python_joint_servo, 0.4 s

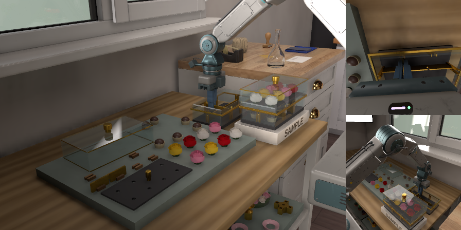R joints 23 45 20 89 -19 48 3, 625 -89 50, 0 0 -100, 2 -100 0, 3. Torso joints 425. Base. Camera -43 949 480, 59 -72 -35, -78 -62 -4
arm.servo_j([0.393, 0.790, 0.350, 1.560, -0.325, 0.845, 0.053])
arm.gripper.move(0.003)
torso.move(0.425)
base.move(0.000, 0.000, 0.000)

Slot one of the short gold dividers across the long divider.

arm.servo_j([0.388, 0.810, 0.341, 1.564, -0.331, 0.821, 0.058])
arm.gripper.move(0.000)
